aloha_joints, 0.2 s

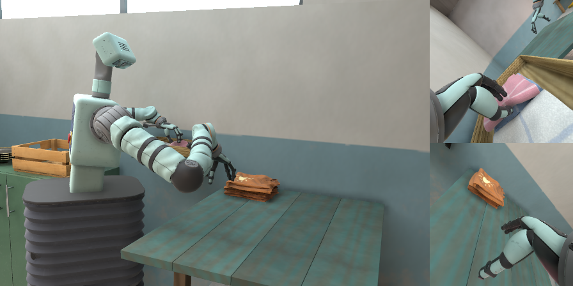R joints 42 58 -33 131 77 -99 76, 443 -175 952, 0 0 -100, 94 33 0, 81, tips 13 -10 103, 18 89 104, 4 88 105. L joints -13 82 17 103 144 -55 -43, 430 417 999, 27 -27 -92, -66 65 -38, 21, tips 13 -22 104, 18 -56 105, 4 -56 105. Torso joints 249. Base. Camera -89 -1499 1324, 35 92 -16, 94 -35 3
[-0.221, 1.439, 0.300, 1.796, 2.514, -0.951, -0.742, 0.26, 0.013, -0.022, 0.104, 0.018, -0.056, 0.105, 0.004, -0.056, 0.105, 0.739, 1.017, -0.579, 2.281, 1.348, -1.725, 1.333, 1.00, 0.013, -0.010, 0.103, 0.018, 0.089, 0.104, 0.004, 0.088, 0.105, 0.249, 0.000, 0.000, 0.000]

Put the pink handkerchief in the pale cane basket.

[-0.231, 1.449, 0.307, 1.796, 2.514, -0.956, -0.735, 0.26, 0.013, -0.023, 0.105, 0.018, -0.056, 0.105, 0.004, -0.056, 0.105, 0.739, 1.017, -0.579, 2.281, 1.348, -1.725, 1.333, 1.00, 0.013, -0.010, 0.104, 0.018, 0.088, 0.105, 0.004, 0.088, 0.105, 0.249, 0.000, 0.000, 0.000]
